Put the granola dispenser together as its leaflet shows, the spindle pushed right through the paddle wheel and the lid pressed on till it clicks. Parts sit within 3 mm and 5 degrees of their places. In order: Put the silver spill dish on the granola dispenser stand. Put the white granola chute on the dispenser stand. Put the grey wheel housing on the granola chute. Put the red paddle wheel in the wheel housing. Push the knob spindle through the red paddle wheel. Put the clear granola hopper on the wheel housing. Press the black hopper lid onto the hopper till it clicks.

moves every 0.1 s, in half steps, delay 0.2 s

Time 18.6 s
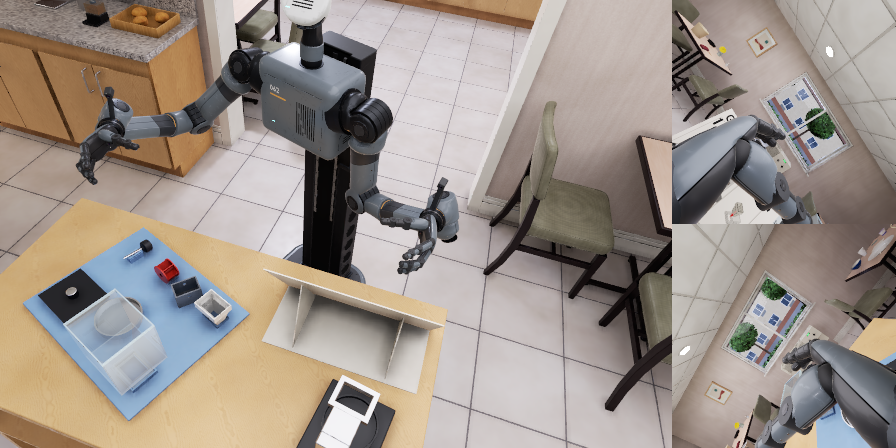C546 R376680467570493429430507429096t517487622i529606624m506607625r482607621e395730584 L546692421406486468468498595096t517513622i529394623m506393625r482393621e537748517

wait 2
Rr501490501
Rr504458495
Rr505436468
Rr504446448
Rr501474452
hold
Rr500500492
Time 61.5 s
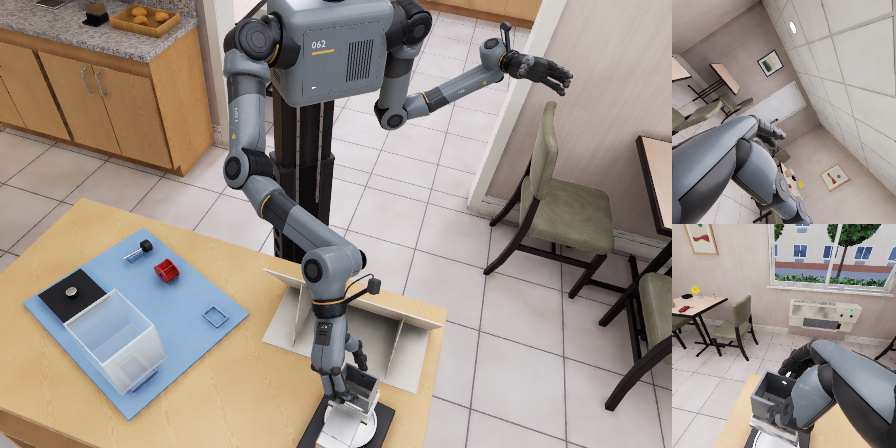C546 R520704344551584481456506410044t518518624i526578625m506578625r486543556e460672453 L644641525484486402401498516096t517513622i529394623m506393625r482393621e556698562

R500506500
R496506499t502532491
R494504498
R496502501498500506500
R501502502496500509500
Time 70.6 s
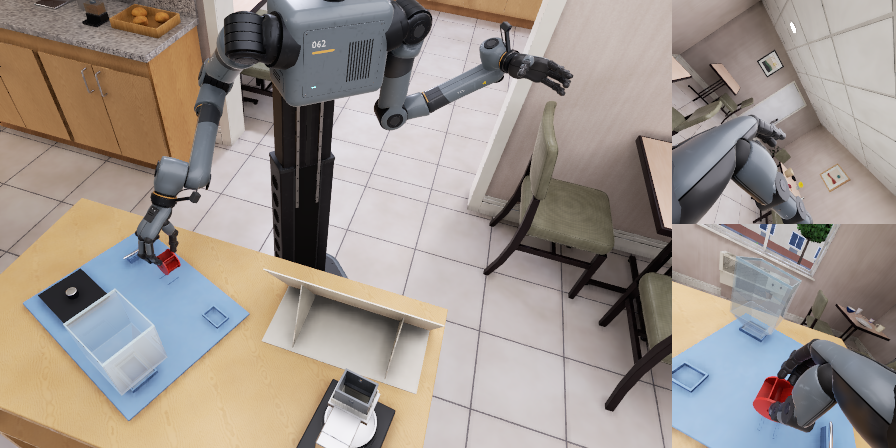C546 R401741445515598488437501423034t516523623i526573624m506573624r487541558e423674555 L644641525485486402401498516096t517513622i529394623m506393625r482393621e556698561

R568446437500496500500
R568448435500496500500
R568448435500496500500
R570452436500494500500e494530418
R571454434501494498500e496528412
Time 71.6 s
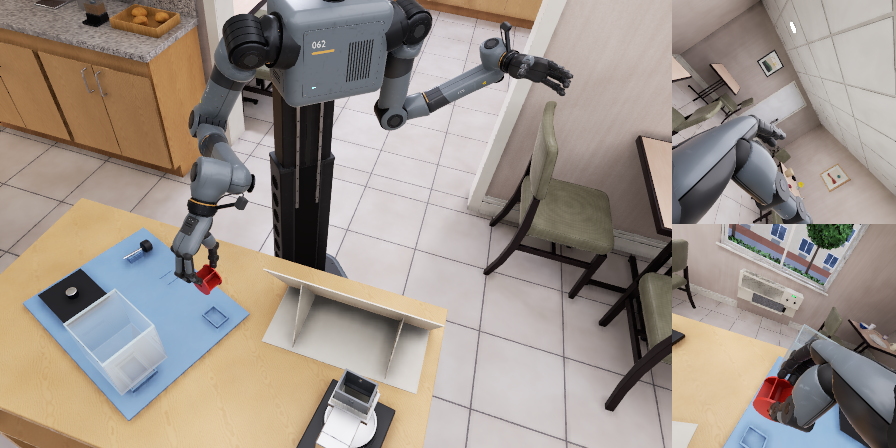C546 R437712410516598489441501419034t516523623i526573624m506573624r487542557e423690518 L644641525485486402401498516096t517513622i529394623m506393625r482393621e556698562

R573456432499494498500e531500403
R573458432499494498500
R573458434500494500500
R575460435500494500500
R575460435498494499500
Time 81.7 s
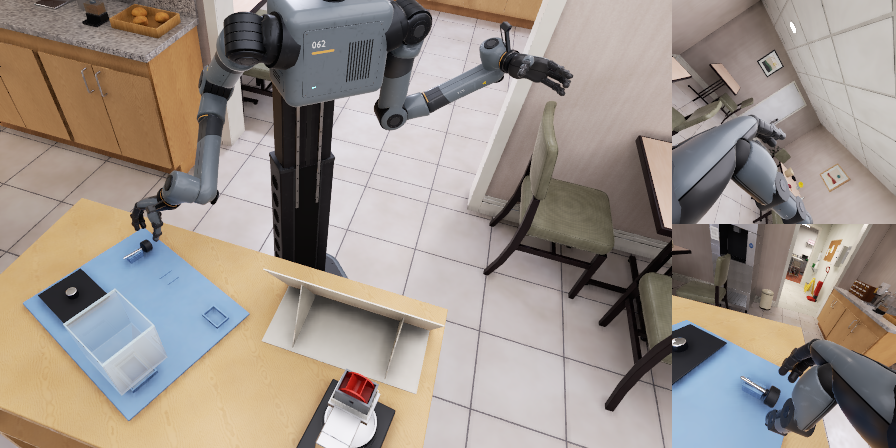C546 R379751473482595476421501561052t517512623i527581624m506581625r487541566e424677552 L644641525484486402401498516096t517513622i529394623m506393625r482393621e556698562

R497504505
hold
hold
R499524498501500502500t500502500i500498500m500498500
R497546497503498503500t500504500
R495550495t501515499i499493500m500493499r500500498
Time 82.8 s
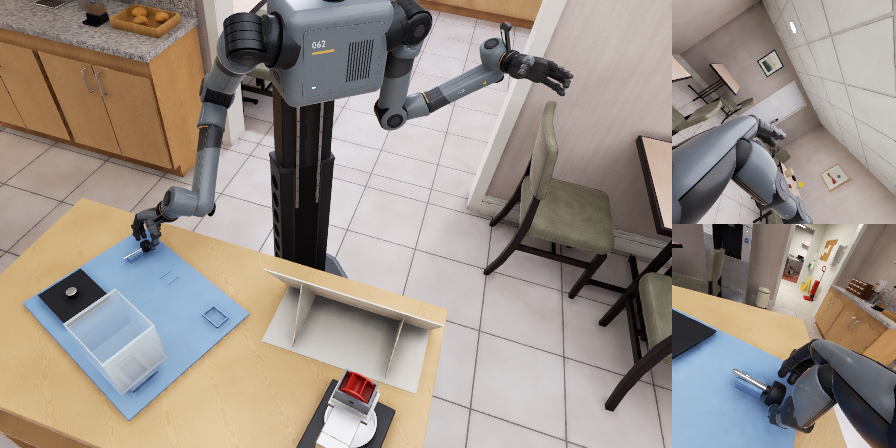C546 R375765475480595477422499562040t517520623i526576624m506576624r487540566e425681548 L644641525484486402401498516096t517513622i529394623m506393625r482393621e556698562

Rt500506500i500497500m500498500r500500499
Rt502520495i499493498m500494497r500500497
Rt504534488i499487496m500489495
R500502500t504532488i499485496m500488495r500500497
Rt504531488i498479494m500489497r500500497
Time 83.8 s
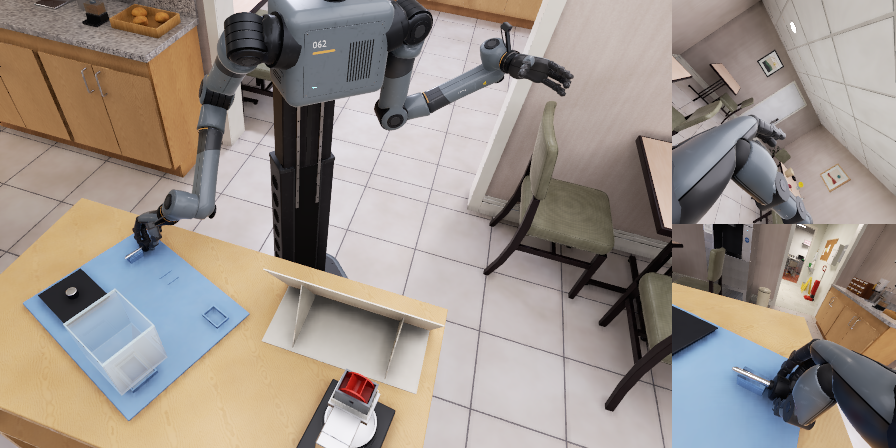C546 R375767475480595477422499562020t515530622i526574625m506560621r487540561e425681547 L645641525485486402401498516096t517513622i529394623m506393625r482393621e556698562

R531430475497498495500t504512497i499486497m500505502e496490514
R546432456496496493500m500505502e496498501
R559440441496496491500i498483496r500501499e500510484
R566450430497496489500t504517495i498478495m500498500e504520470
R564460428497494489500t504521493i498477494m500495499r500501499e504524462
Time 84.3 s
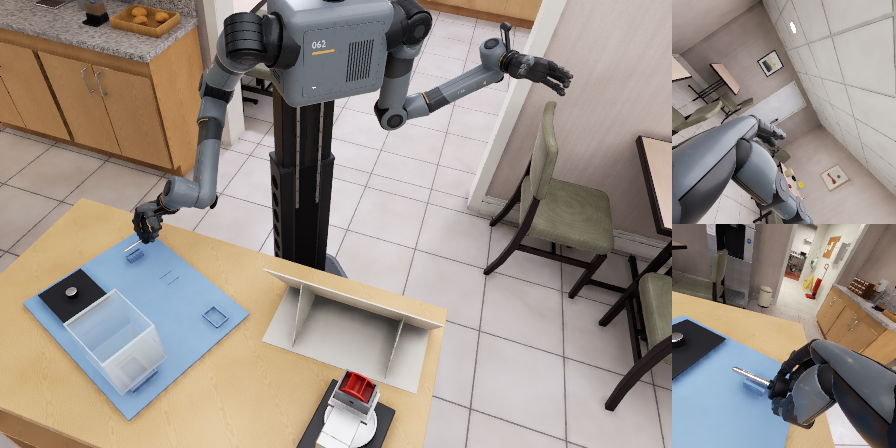C546 R381752470484595475421502561023t516530622i526575625m506563623r487541557e424679550 L645641525485486402401498516096t517513622i529394623m506393625r482393621e556698562

R565466426495492488500t504524492i498476494m500494499e505528456
R567470424493492486500i498478494m500497499r500501500e507528450
R569472425493492486500t505522493i498481495m500499499e508528444
R567474424495492486500t505519494i498483496m500501500e509526440
R568476423494492484500t504516495i498484496e512526437
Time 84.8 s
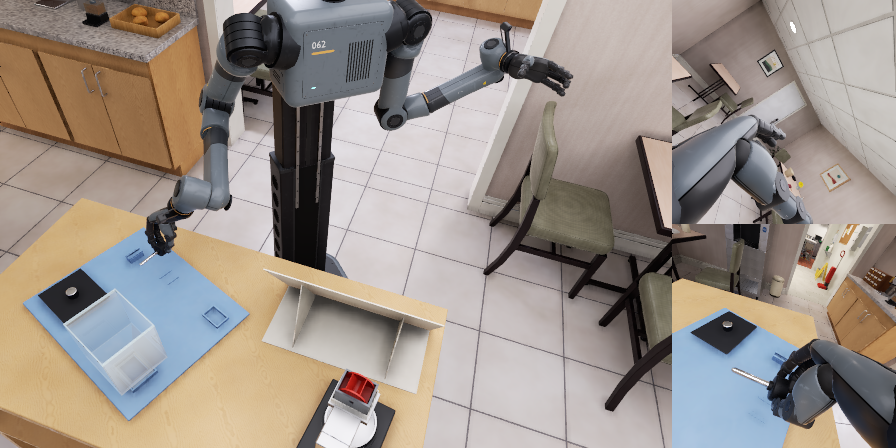C546 R399741450496595470419514556021t516529623i526573625m506561623r486543556e426685539 L644641525485486402401498516096t517513622i529394623m506393625r482393621e556698562

R568476423494492484500t504515496m500502501e515524436
R567478424494492484500t504514496i499484496e517520436
R569478425494492484500m500502501e519518435
R570478427494492482500e523516434
R572476428494492482500t503514496i498481495e528514433
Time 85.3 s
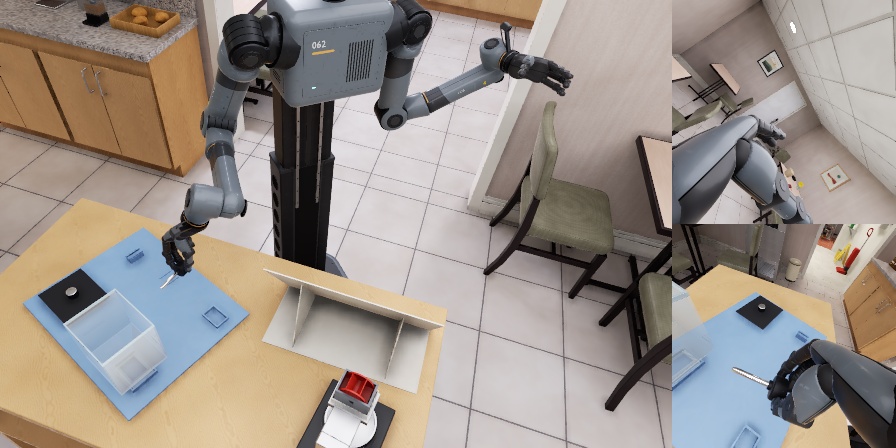C546 R416735431510594466418527550023t517529623i526574625m506562623r486543556e429692522 L645641525485486402401498516096t517513622i529394623m506393625r482393621e556698562

R572476428492494483500t503515496m500501500e530510433
R574476430494494484500t503516495e531506436
R575476433494494482500i498481495e533502436
R575476433494496484500t503517495e535500439
R579474436494498484500t503518495i498480495m500500501e538498440
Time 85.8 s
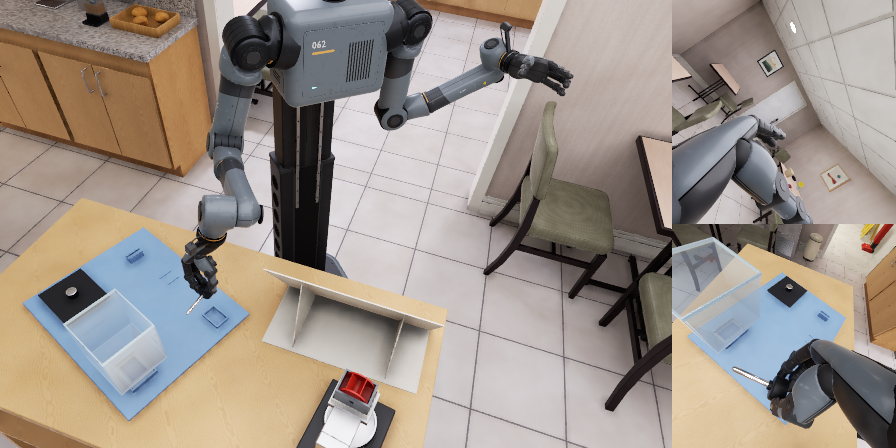C546 R436729411526589462420542543023t517529623i526573625m506563623r486543556e437695504 L645641525485486402401498516096t517513622i529394623m506393625r482393621e556698562

R580472440494498484500t504519494m500499500e540494442
R583470443494496484500e541492447
R584470445494498484500i498481496e542490449
R585468450493500486500t504518495i498482496m500501501
R586466454493500486500
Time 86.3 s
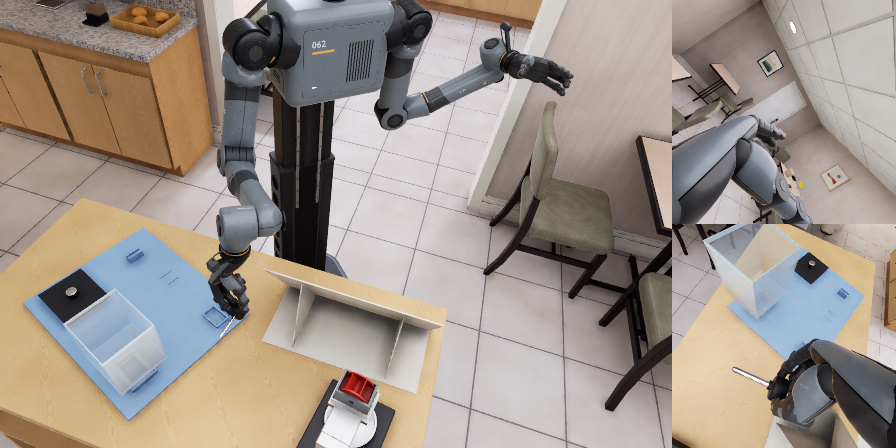C546 R460721392542581458427557537022t517529623i526573625m506562623r486543556e447694487 L645641525485486402401498516096t517513622i529394623m506393625r482393621e556698562

R589464459493500486500t503516496i498483496e524480455
R592464464495500488500t503514496i498484496m500501500e520478456
R592464470495500488500t503512497i499485497m500502501e535480462
R595464475495500488500t503510497i499486497m500503501e547482469
R596462480496500491500t503510498i499487497e549480471
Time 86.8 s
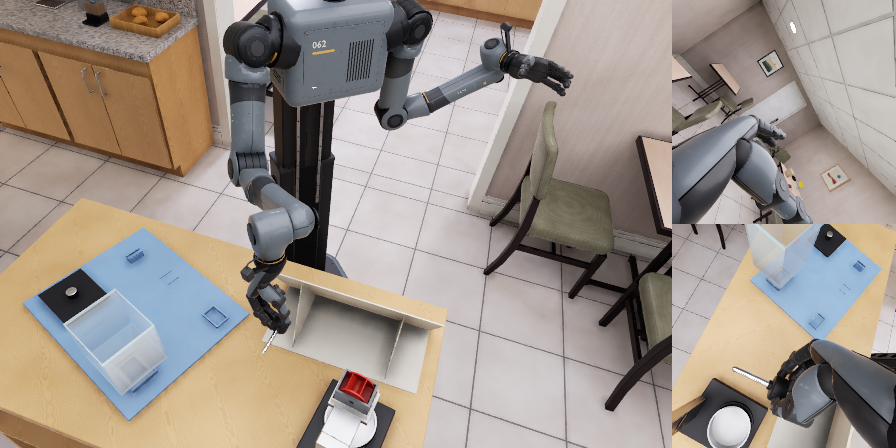C546 R485712379552572454435568534023t517529623i526574626m506563624r486543556e457689474 L645641525485486402401498516096t517513622i529394623m506393625r482393621e556698562

R597462484496500493500t502509498e551476472
R601464487497502495500i499486497m500502500e552472474
R600468489t502511497i499485496m500501500
R598474490t502512497i499484496
R591482491t502514496m500499500
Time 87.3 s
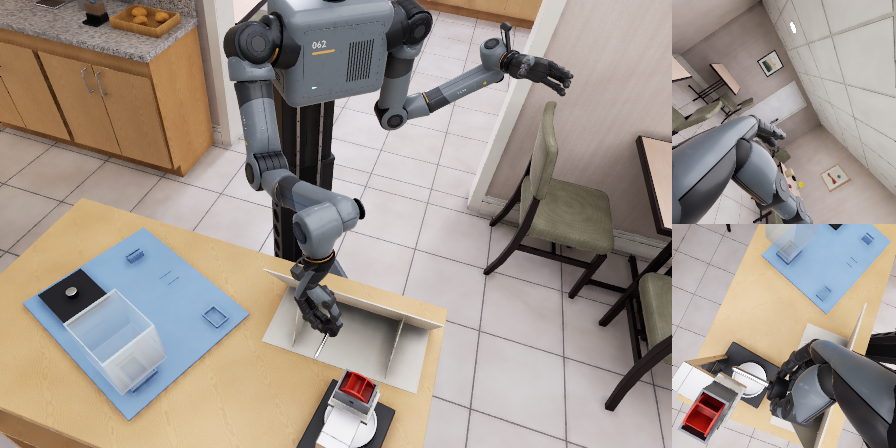C546 R512702373557567452441574532025t518528624i526573625m506565624r486543556e470683466 L645641525485486402401498516096t517513622i529394623m506393625r482393621e556698562

R573488490t503516496i498483496
R552494491t503517495
R529498493
Rt503516495i499484496
R500500500
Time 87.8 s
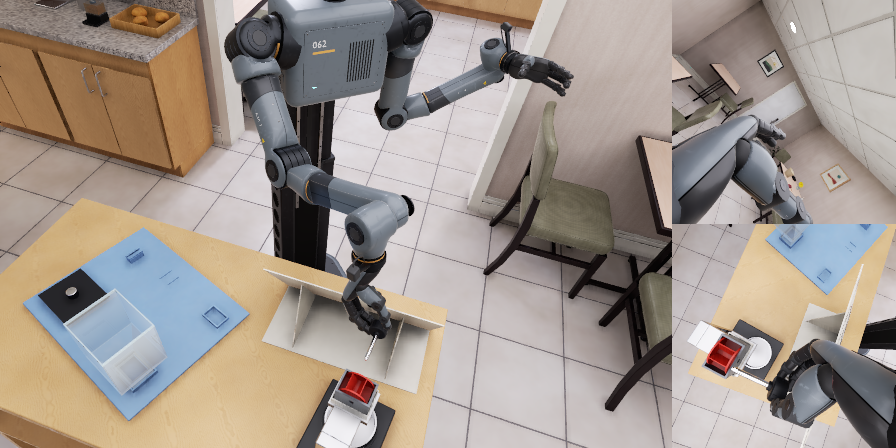C546 R534698370557567451441574532024t517528623i526573625m506564624r486543556e483674460 L645641525485486402401498516096t517513622i529394623m506393625r482393621e556698562

Rt503515496i499485497
Ri498483496
hold
R500502500
R498518499502502501500
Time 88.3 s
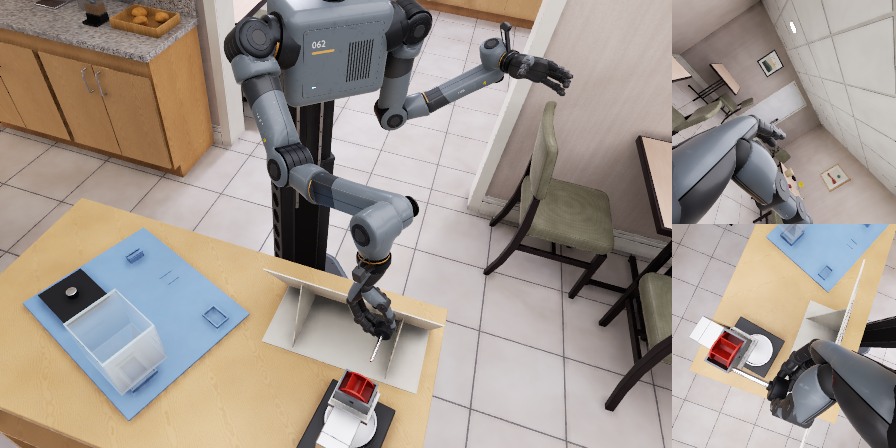C546 R535698370557566451441574532024t517528623i526573625m506564624r486543556e484673460 L645641525485486402401498516096t517513622i529394623m506393625r482393621e556698561

R497536497506504502500
R495546497506504502500
R497544497506504502500
R497540497505504503500
R499532498503504503500t503514496i499484496
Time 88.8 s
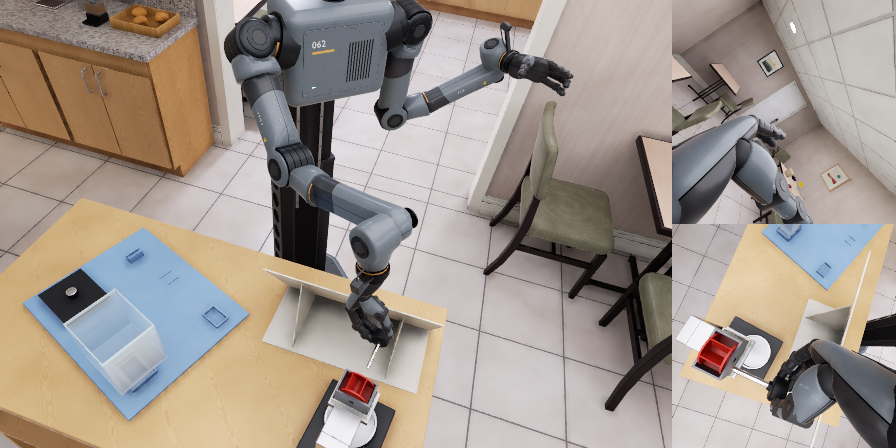C546 R534706369555569452441572536024t517528623i526573625m506564624r486543556e484673460 L645641525485486402401498516096t517513622i529394623m506393625r482393621e556698562

R498520499502502501500
R498508501502500501500
hold
hold
R500498500t503516496i498483496
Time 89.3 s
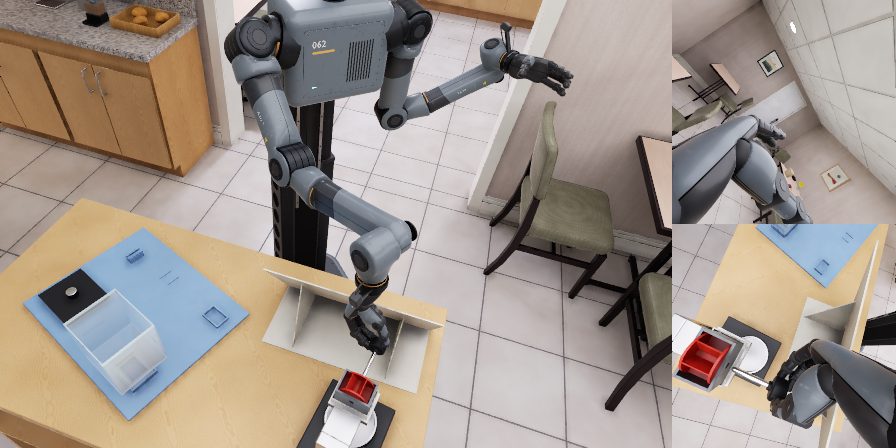C546 R534712369553571454441570540024t517528623i526573625m506564624r486543556e485673460 L645641525485486402401498516096t517513622i529394623m506393625r482393621e556698562

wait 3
R499498496498502499500t503515496i499486496m500501500
R498498491498502501500t503514496i499486497
R496500491498500501500
R496500493t503515496i498483496m500499500
R496500493t503516496i498482496
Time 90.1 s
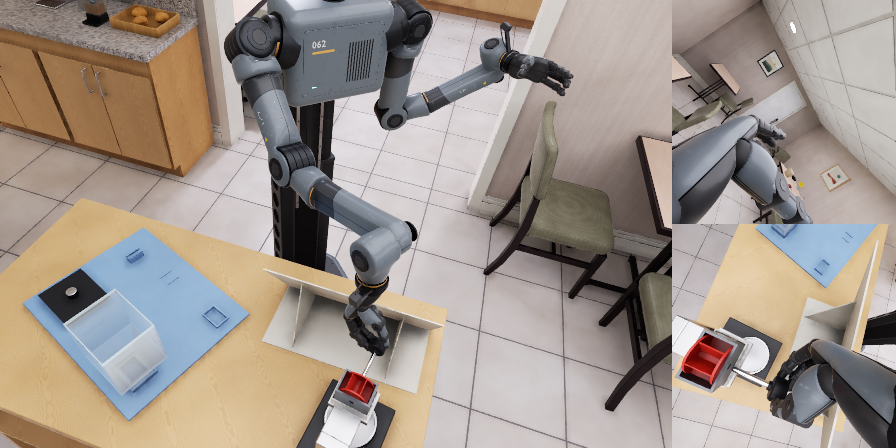C546 R534712368552571452441570540024t517528623i526573625m506565624r486543556e485672459 L645641525485486402401498516096t517513622i529394623m506393625r482393621e556698562

R498498493t503517495i498481495
Ri498482495
R499500498t503516496i499485496
Rt503515496
Rm500501500
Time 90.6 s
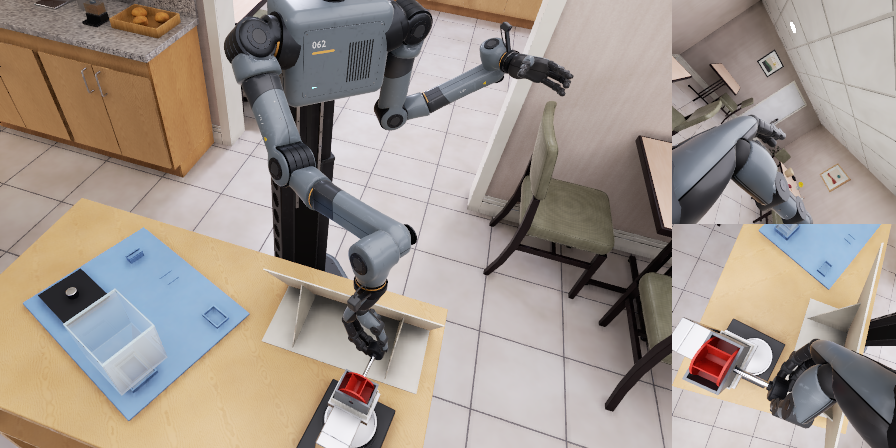C546 R533712366552571452441570539024t517528623i526573625m506564624r486543556e485671458 L645641525485486402401498516096t517513622i529394623m506393625r482393621e556698562

Rt503514496i499484496
Ri498483496
R498500499t503516496m500499500
R497500495
R495500488500502500500i498482496
R492500483i498483496
R490500481t503515496i499485497
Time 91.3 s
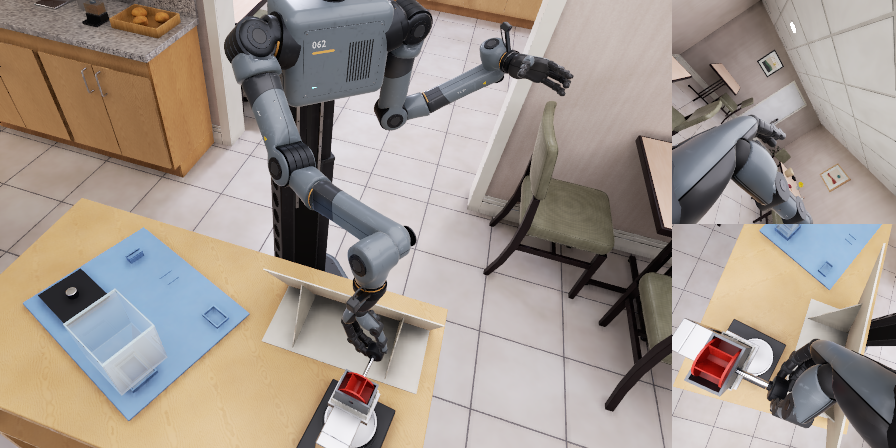C546 R532712365552571452441570539024t517528623i526573625m506564624r486543556e484671458 L645641525485486402401498516096t517513622i529394623m506393625r482393621e556698562

R489500479t503514496i499486496m500501500
R488500476t502513497i499487497
R488498476t502512497
R485500478t502513497i499484496
R489498480t503514496
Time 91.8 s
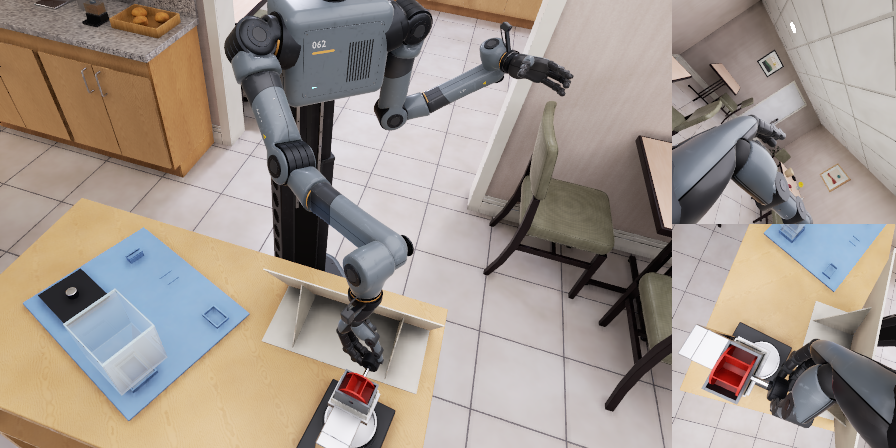C546 R530712360552571452441570540024t517528623i526573625m506565624r486543556e485667454 L645641525485486402401498516096t517513622i529394623m506393625r482393621e556698562

R491500485
R495498488
R494500490t503515496i498483496m500499500
R496500493t503516496
hold
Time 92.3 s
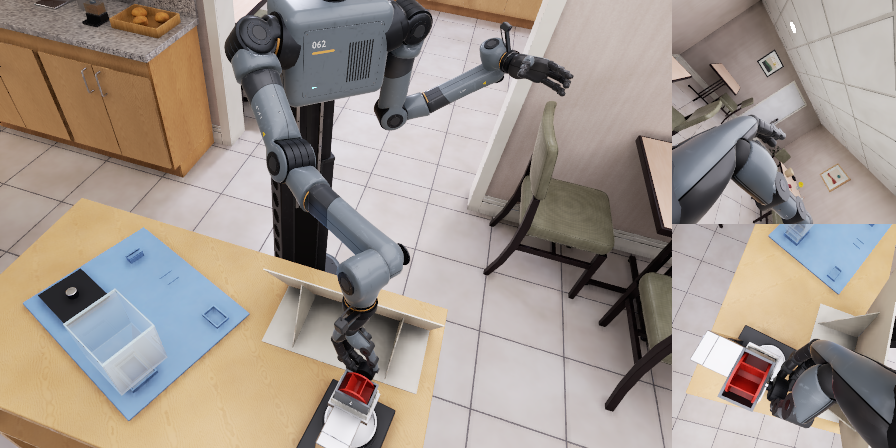C546 R527712355552571452441570540024t517528623i526573625m506565624r486543556e485662451 L645641525485486402401498516096t517513622i529394623m506393625r482393621e556698562

hold
Rt503515496i499485497
hold
Rt503514496i499486497m500501500
Rt503512497i499487497
R500498500
R500496500i499486497
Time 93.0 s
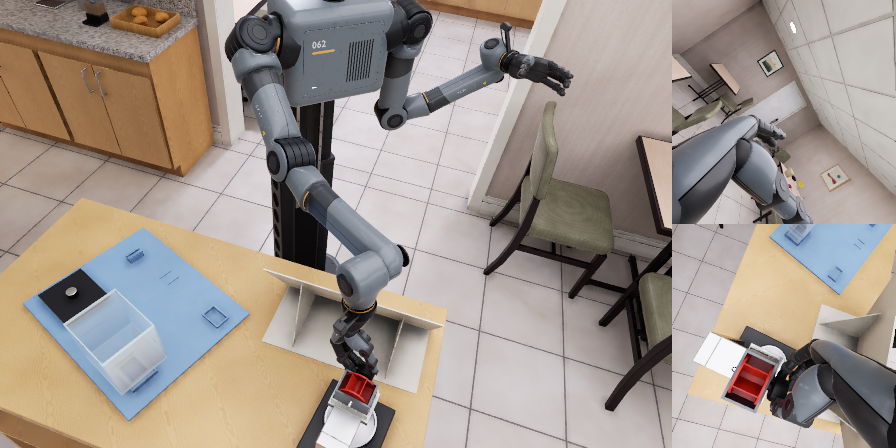C546 R527712354552570452441571539024t517528623i526573625m506565624r486543556e485661450 L645641525485486402401498516096t517513622i529394623m506393625r482393621e556698562

R499496502i499484496
Rt502513497
R499502502
R499504502
Rt503514496
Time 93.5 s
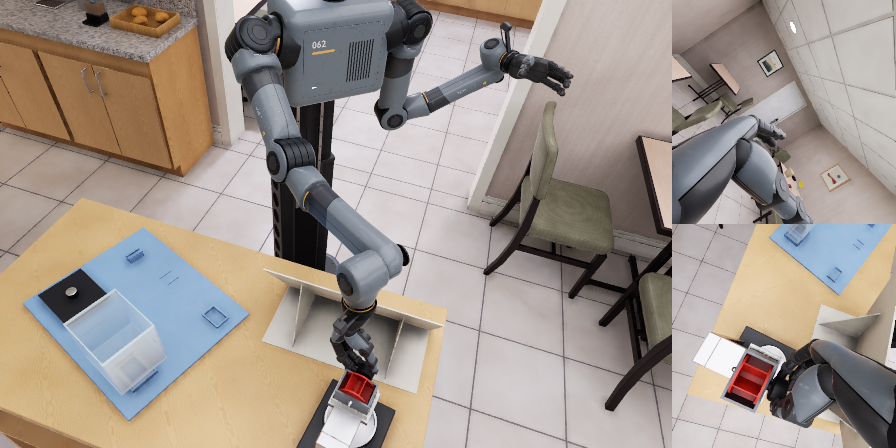C546 R527712354552571452441570540025t517528624i526573625m506565624r486543556e485662450 L645641525485486402401498516096t517513622i529394623m506393625r482393621e556698562

hold
hold
Rt501507498i499492498
Rt500500501i500499500
R499498502t500499500i500501500m500501500
Rt500498500i500502500m500502500
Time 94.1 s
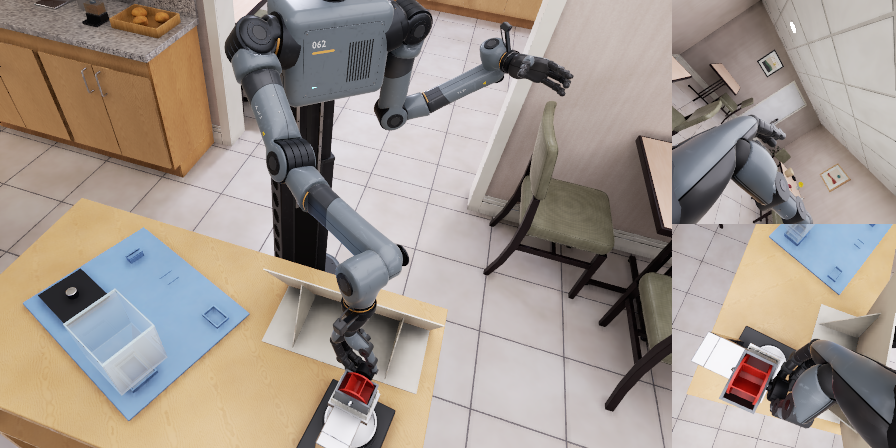C546 R527713355552570452441570539025t517527623i526573625m506565624r486543556e485662451 L645641525485486402401498516096t517513622i529394623m506393625r482393621e556698562

Rt500498500i500502500m500503500
R499498504t500497500i500502500m500504500
R493486521500498500500t500491500i501507499m500510500r500499504e482528512
R481472541499496502500t500489499i501508499m500512500r500497506e468550527
R457458553496490507500t500491500i500504500r500497507
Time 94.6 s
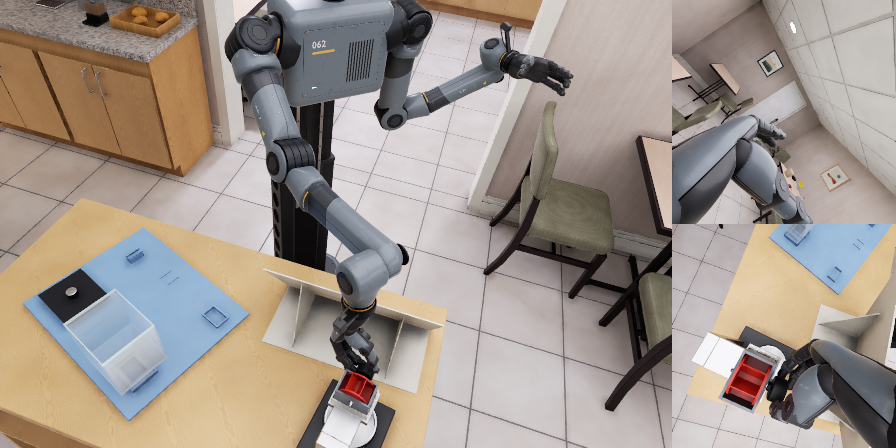C546 R527712355552570452441571539031t517524624i526576625m506568624r486543556e484663451 L645641525485486402401498516096t517513622i529394623m506393625r482393621e556698562

R432454555493482511500i500499500r500499506
R410464543492476514500i500498500m500502500r500500504
R400476528492472516500r500500503
R396488512489470518500
R396496502489470518500e418522514
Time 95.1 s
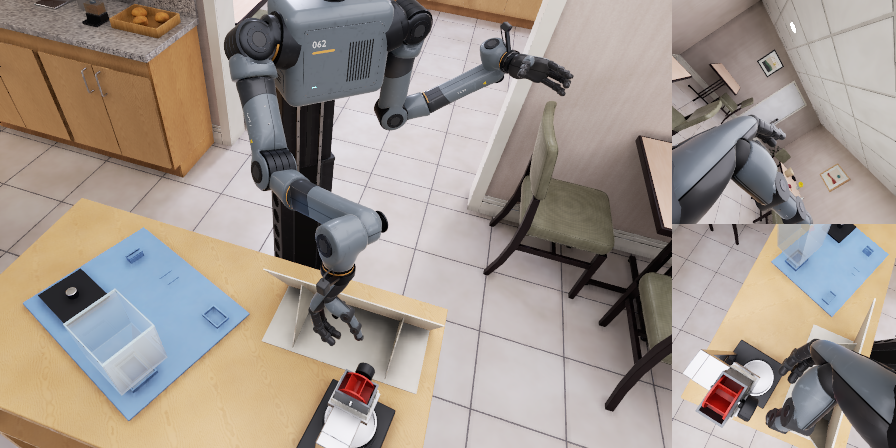C546 R516703367552572454434568531050t516514624i527581625m506579624r487540564e472678460 L645641525484486402401498516096t517513622i529394623m506393625r482393621e556698562

R401500493491470518500e417512509
R402504487491468518500
R405508484489468518500
R406510482489468518500
R403512477489468518500
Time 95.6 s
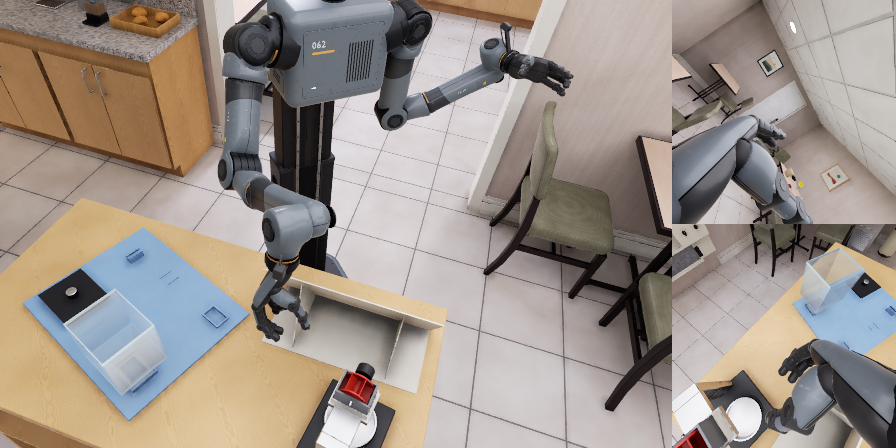C546 R486701368552577463417556501050t516513624i527580625m506580624r487540567e451683464 L645641525484486402401498516096t517513622i529394623m506393625r482393621e556698562

R401514474490470516500
R401514474490474514500e434484514
R407514476493478513500e441482512
R423512480494484509500
R444510485497490505500
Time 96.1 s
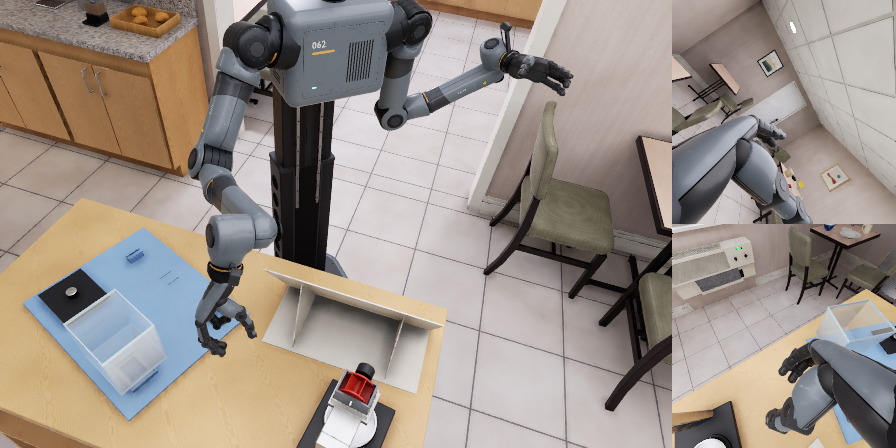C546 R459705362549582470414541471050t516513624i527580625m506580624r487540567e433681468 L645641525484486402401498516096t517513622i529394623m506393625r482393621e556698562

R471504492497496503500
R492500498
hold
hold
hold
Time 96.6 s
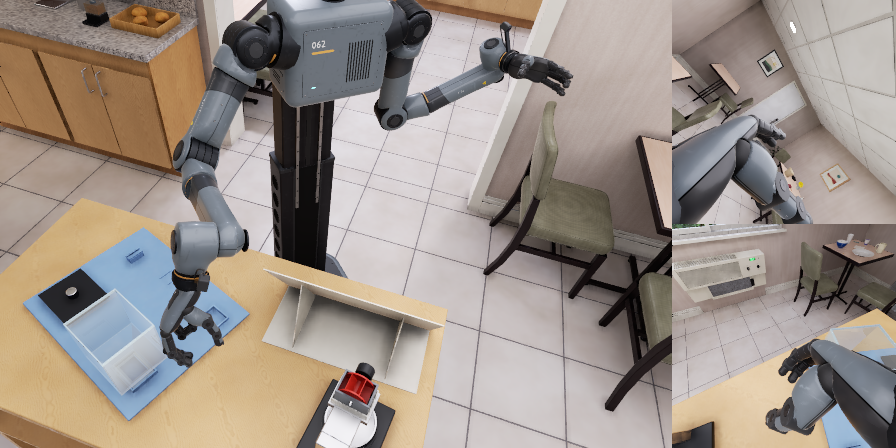C546 R447707359548583472415536462050t516513624i527580625m506580624r487540567e426678469 L644641525485486402401498516096t517513622i529394623m506393625r482393621e556698562

Rt500497500i500504501m500502501r500500501
Rt500489501i501512502m500509502r500499513
R500500500t500480500i502517501m500518502r500511539
Rt501478498i502521498m500523500r497547553
Rt501484497m500519498r495564541
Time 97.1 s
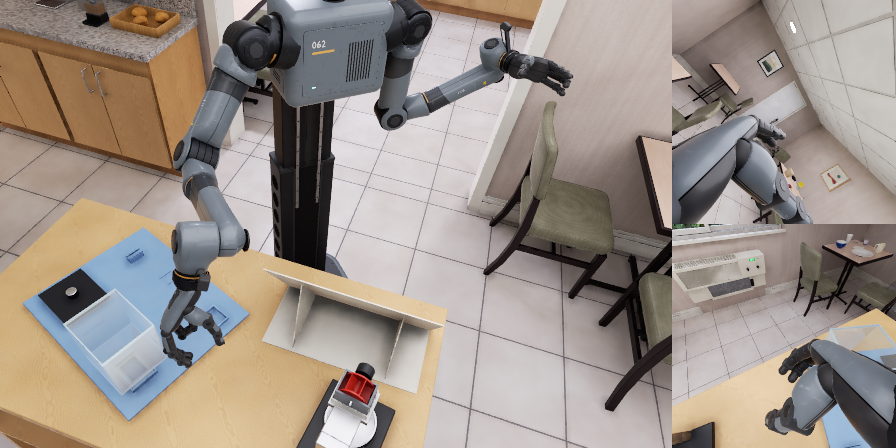C546 R447707359548583472415536462053t516512624i527582625m506581625r487540567e427678469 L644641525485486402401498516096t517513622i529394623m506393625r482393621e556698562

Rm500511498r496550518
Rt500496499r497529500
Rr499512498
hold
R493494504499498502500t500510502i499492501m500496500r500497499
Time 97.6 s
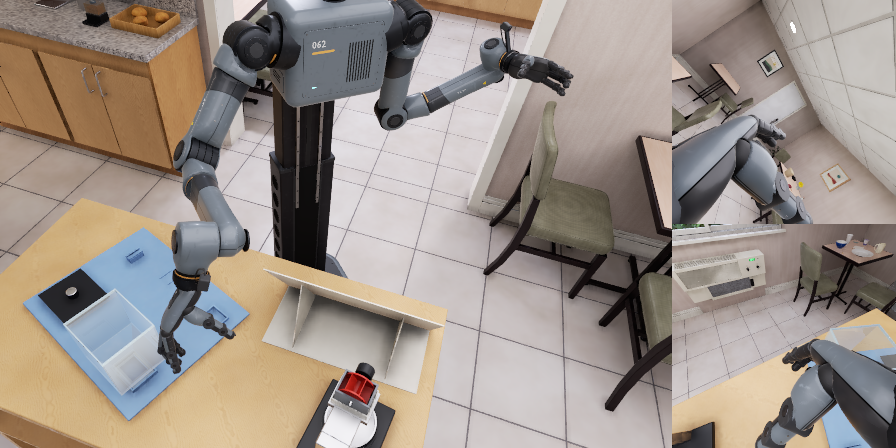C546 R447707359548583472415536462096t517488622i529605624m506606625r483598623e427678469 L645641525485486402401498516096t517513622i529394623m506393625r482393621e556698562

R473480516496494507500t500511502i499487501m500490500r501489500
R453468529492490514500t500510501i499485501m500488500r501489500
R441462536487486519500t500510500i499488500m500488500r501488500
R439464538486484523500t500511500i499488500m500488500r501489500
R440468538485484525500t500512500i499489500m500488500r501489500
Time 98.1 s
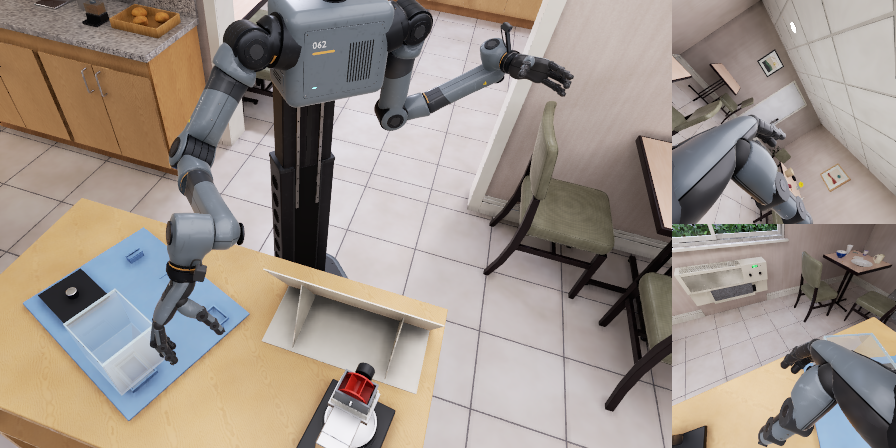C546 R441703362544585471414530458082t517497624i528593625m506598625r483597621e422678473 L645641525485486402401498516096t517513622i529394623m506393625r482393621e556698562

R445474535483482525500t500513500i499488500m500488500r501488500e448486559
R450480534483482525500t500511500i499488500m500488500r501488500e451484562
R450486534485484525500t500510500i499488500m500488500r501488500e457486563
R447494538485484525500t500509500i499495500m500488500r501488500
R446498540483482525500t500509500i500495500m500495500r500494500
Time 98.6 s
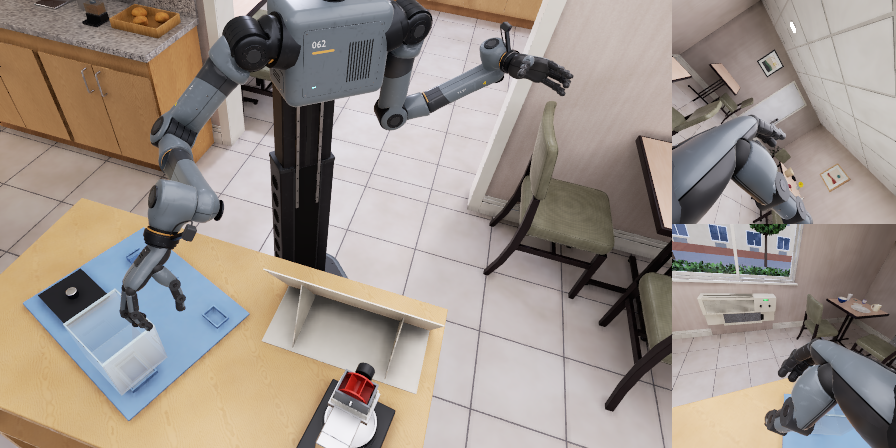C546 R427695371530589465418506443051t517512624i526578625m506582625r484581621e408676488 L645641525484486402401498516096t517513622i529394623m506393625r482393621e556698561

R446508542483482525500t500504500m500495500r500495500
R447518544485482525500t500503500m500497500
R449532545486484523500i500498500m500499500
R456540542487486519500t500509498i500495499m500497499e502498573
R466540535490490514500t499502500i500500499m500499500e507502553
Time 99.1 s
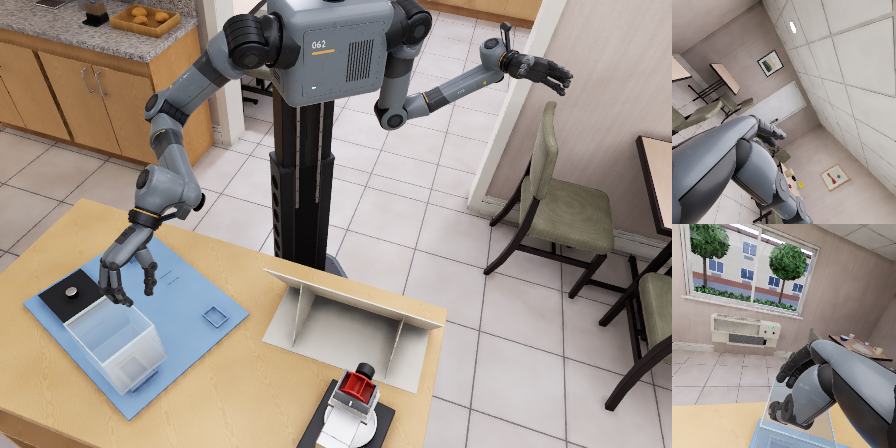C546 R410696382514588455432476431028t517524624i525567625m506569625r486568621e400673509 L644641525485486402401498516096t517513622i529394623m506393625r482393621e556698562

R479534524494494509500i500501500
R489522510
R498508501t500499500
hold
hold
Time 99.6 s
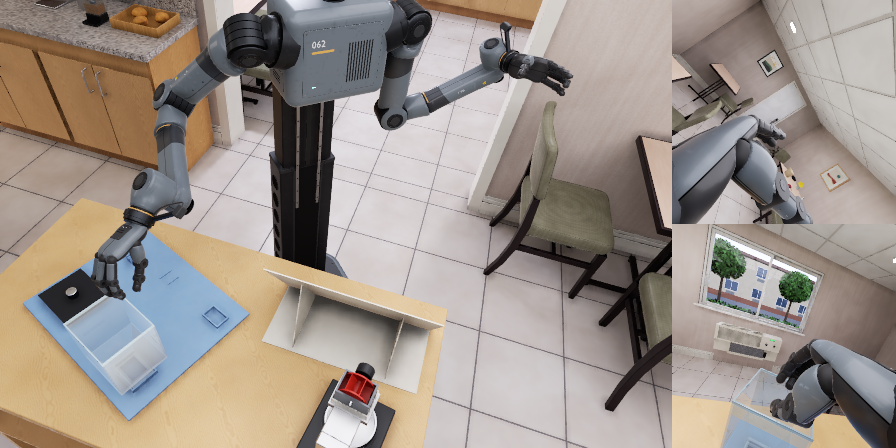C546 R402704390508586449442463428024t517527624i525567625m506567625r486567621e402674522 L644641525485486402401498516096t517513622i529394623m506393625r482393621e556698562

hold
R500524500502502501500t500504500i500496500m500496500r500495500
R500550500t501504499i500497499m500499499
R500560500501502502500t501515496i499492498m500496499
R500560500t500501500i500499500m500499500e525524498
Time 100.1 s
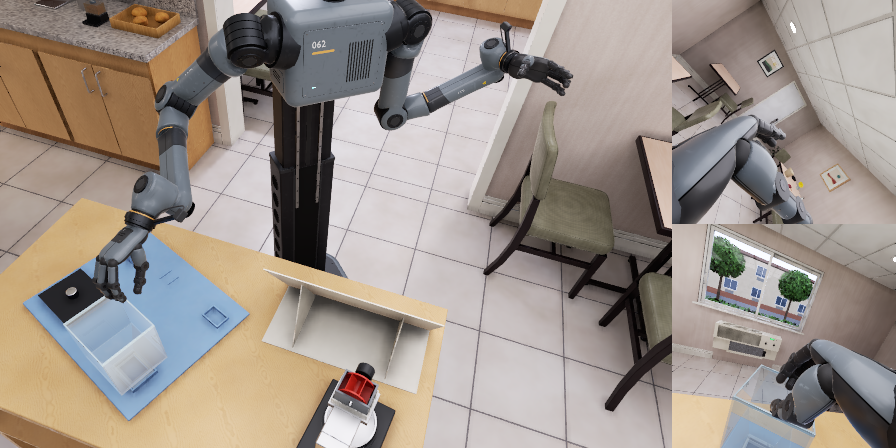C546 R402708390507586450441463428021t517528623i525565625m506566625r486565621e403675521 L644641525485486402401498516096t517513622i529394623m506393625r482393621e556698562

R502556499t501510497i500494498m500496499
R500552500t499494502i500502501m500500501
R500540500t500503500i500498500m500499500
R499530502t501511497i500494499m500497499r500496500
R502516501t503524490i499486495m500492497r500495500
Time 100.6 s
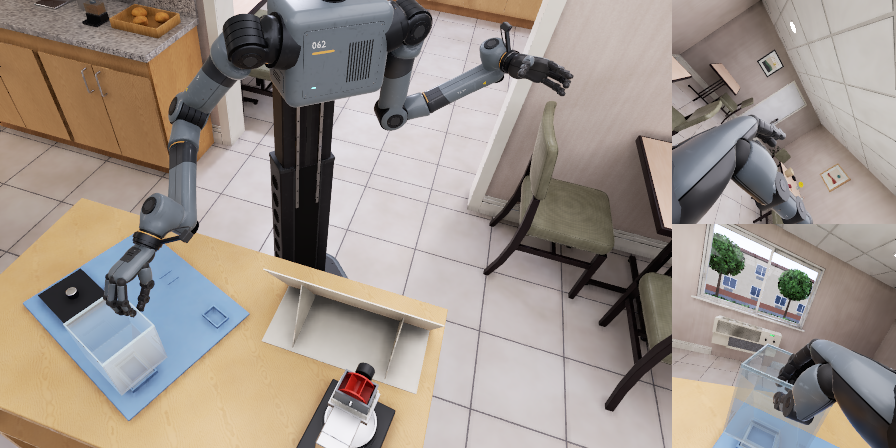C546 R402723390506587451441463428010t517535622i525560624m506563624r486562621e410682521 L645641525485486402401498516096t517513622i529394623m506393625r482393621e556698562

R502508501t500496502i500503501m500499501r500497500
R500502500t499490503m500498502r501494500
Rt500494502i500501500m500503501r500498500
Rt501513495i499491497m500496498r500497500
Rt503528488i499483494m500493496
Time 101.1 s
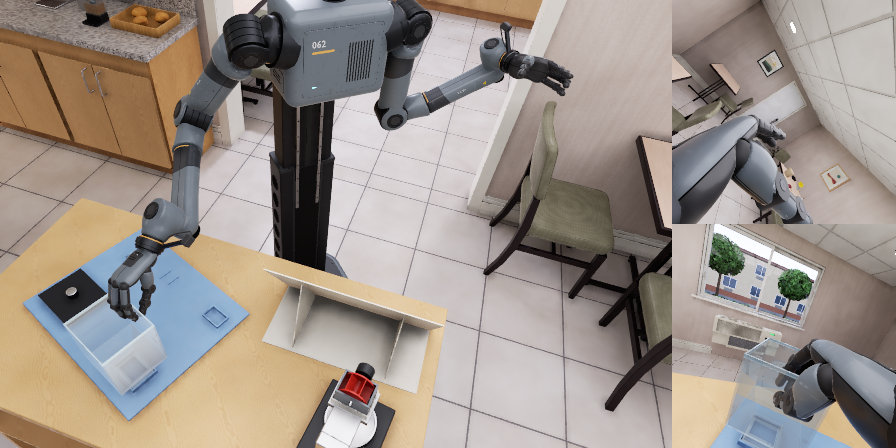C546 R402726390506587450441463428008t517536623i525561624m506560625r487557621e413684520 L645641525485486402401498516096t517513622i529394623m506393625r482393621e556698562

Rt504531485i498482493m500491496
Rt504525487i499482492
Rr500495498
Ri498481491m500493497r501493497
Rm500492497
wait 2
R500480500
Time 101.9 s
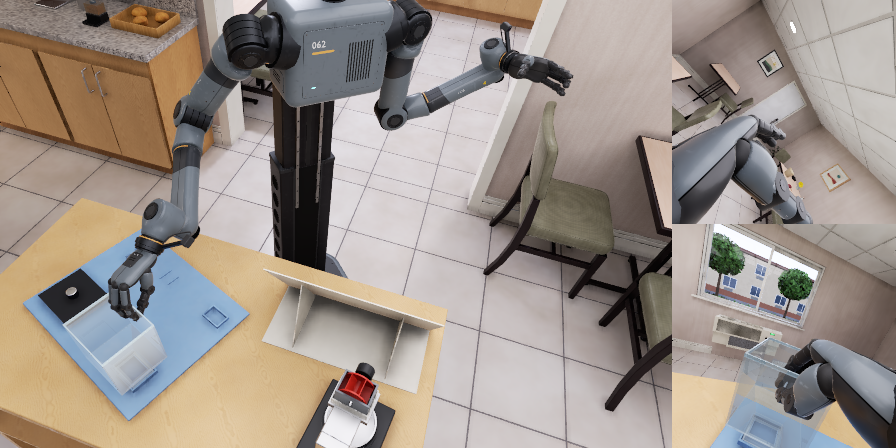C546 R402726390506587450441463428000t517544621i524558624m506556623r487554621e413684520 L644641525485486402401498516096t517513622i529394623m506393625r482393621e556698562

R502456499
R516430496e468472498
R533416494e465472491
R551408486t504525487i498480491m500494497r500498499e474480481
R565412482
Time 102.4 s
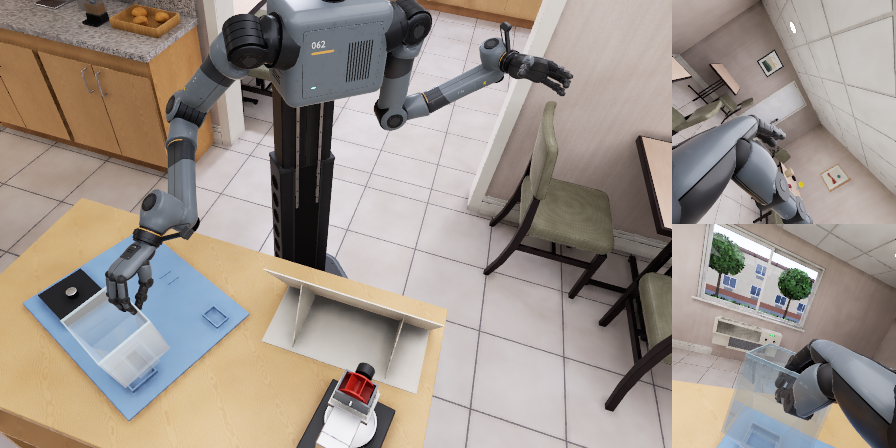C546 R403719389506587451441464428000t518543621i525558624m506555623r487552620e409680520 L644641525485486402401498516096t517513622i529394623m506393625r482393621e556698562

R572414475
R575420474
R579426475e503502441
R583430476e507502434
R585430476e515504427
